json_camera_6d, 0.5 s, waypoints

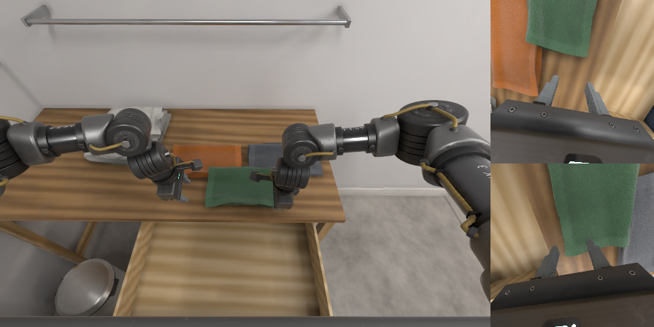R 102 112 729, -5 43 90, 1 -90 43, 53. L -187 83 695, 14 43 89, -1 90 -44, 51. Base. Head 0 52. Camera 1520, 0 -61 -79
{"right": {"position": [0.102, 0.112, 0.729], "rotation": [-0.999, -0.027, -0.041, 0.006, -0.901, 0.435], "gripper": 0.053}, "left": {"position": [-0.187, 0.083, 0.695], "rotation": [0.990, -0.053, -0.133, -0.011, 0.899, -0.438], "gripper": 0.051}, "base": [0.000, 0.000, 0.000], "head": [0.000, 0.909]}

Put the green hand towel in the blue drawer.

{"right": {"position": [0.101, 0.113, 0.728], "rotation": [-0.999, -0.028, -0.028, 0.012, -0.891, 0.454], "gripper": 0.050}, "left": {"position": [-0.162, 0.087, 0.701], "rotation": [0.994, -0.042, -0.103, -0.009, 0.895, -0.447], "gripper": 0.051}, "base": [0.000, 0.000, 0.000], "head": [0.001, 0.909]}
